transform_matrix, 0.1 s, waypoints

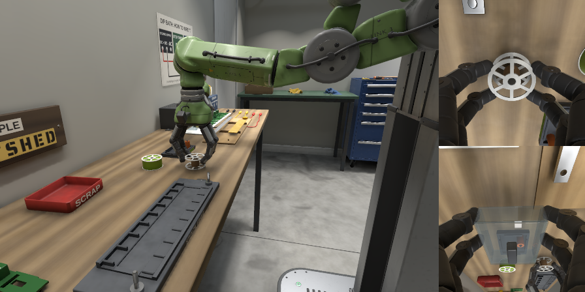R 567 -118 76, 1 34 -94, -100 3 0, 67, tips 18 -42 146, 18 41 146, -18 41 146, -18 -42 146. L 479 142 34, 0 0 -100, 100 -3 0, 42, tips 19 29 146, 18 -29 146, -18 -26 146, -18 25 145. Base. Camera 265 746 267, 22 -93 -31, -97 -23 -1
right matrix: -0.030 -0.999 0.012 0.567 -0.938 0.032 0.345 -0.118 -0.345 -0.001 -0.939 0.076; gripper: 0.067; thumb: 0.018 -0.042 0.146; index: 0.018 0.041 0.146; middle: -0.018 0.041 0.146; ring: -0.018 -0.042 0.146
left matrix: 0.034 0.999 0.002 0.479 0.999 -0.034 0.002 0.142 0.002 0.002 -1.000 0.034; gripper: 0.042; thumb: 0.019 0.029 0.146; index: 0.018 -0.029 0.146; middle: -0.018 -0.026 0.146; ring: -0.018 0.025 0.145
base: 0.000 0.000 0.000

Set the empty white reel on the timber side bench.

right matrix: -0.036 -0.999 0.011 0.567 -0.939 0.037 0.343 -0.118 -0.343 0.002 -0.939 0.076; gripper: 0.052; thumb: 0.018 -0.002 0.134; index: 0.018 -0.015 0.123; middle: -0.018 -0.015 0.123; ring: -0.018 0.016 0.121
left matrix: 0.029 1.000 -0.003 0.479 1.000 -0.029 -0.004 0.142 -0.004 -0.003 -1.000 0.030; gripper: 0.027; thumb: 0.018 0.013 0.142; index: 0.018 -0.007 0.139; middle: -0.018 -0.008 0.141; ring: -0.018 0.008 0.140
